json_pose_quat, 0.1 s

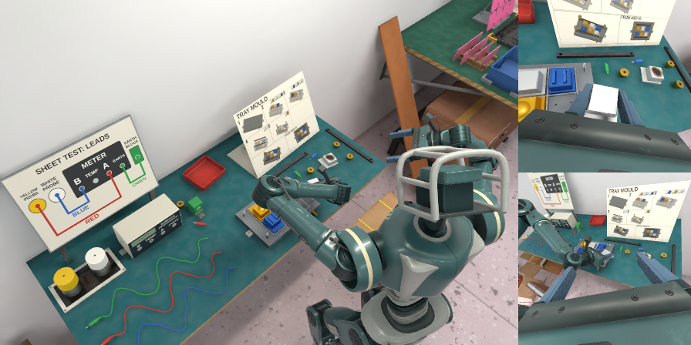R 356 -96 372, 52 66 -54, 78 -63 -1, 110. L 482 92 104, 77 3 -64, 5 -100 1, 46. Base. Camera -352 701 1362, 58 -26 -77, -36 -93 4
{"right": {"position": [0.356, -0.096, 0.372], "rotation": [0.212, -0.792, -0.377, -0.431], "gripper": 0.110}, "left": {"position": [0.482, 0.092, 0.104], "rotation": [0.006, -0.904, -0.024, -0.427], "gripper": 0.046}, "base": [0.000, 0.000, 0.000]}

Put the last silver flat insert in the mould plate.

{"left": {"position": [0.473, 0.131, 0.100], "rotation": [0.048, -0.899, -0.100, -0.423], "gripper": 0.037}}
